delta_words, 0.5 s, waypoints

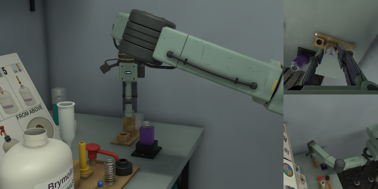R -37 334 1130, 0 100 0, 4 0 100, 41. Base. Camera 425, 0 25 97, 100 0 0

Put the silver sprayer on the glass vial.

R right 0 close 19 B500500500
